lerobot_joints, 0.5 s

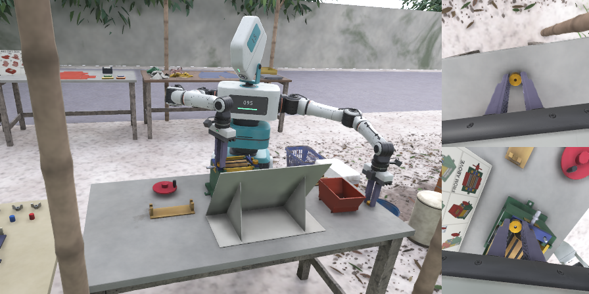R joints 104 22 -94 77 -78 94 105, 523 -106 171, 0 0 -100, -76 -65 0, 24. L joints 84 68 -94 61 92 -81 -76, 478 575 16, 0 0 -100, 93 36 0, 24. Torso joints 290. Base. Camera 1764 -42 748, -93 -5 -37, -7 100 5
{"right_j1.pos": 103.7, "right_j2.pos": 22.2, "right_j3.pos": -93.7, "right_j4.pos": 77.4, "right_j5.pos": -77.9, "right_j6.pos": 94.3, "right_j7.pos": 104.8, "right_grip.pos": 19, "left_j1.pos": 84.3, "left_j2.pos": 67.6, "left_j3.pos": -93.6, "left_j4.pos": 60.9, "left_j5.pos": 92.4, "left_j6.pos": -81.2, "left_j7.pos": -75.6, "left_grip.pos": 19, "t1.pos": 290.3, "forward.pos": 0.0, "left.pos": 0.0, "turn_left.pos": 0.0}

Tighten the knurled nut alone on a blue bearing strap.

{"right_j1.pos": 106.5, "right_j2.pos": 22.0, "right_j3.pos": -98.4, "right_j4.pos": 77.4, "right_j5.pos": -74.5, "right_j6.pos": 91.4, "right_j7.pos": 164.3, "right_grip.pos": 0, "left_j1.pos": 84.3, "left_j2.pos": 67.5, "left_j3.pos": -93.6, "left_j4.pos": 60.9, "left_j5.pos": 92.4, "left_j6.pos": -81.2, "left_j7.pos": -75.6, "left_grip.pos": 1, "t1.pos": 290.5, "forward.pos": 0.0, "left.pos": 0.0, "turn_left.pos": 0.0}
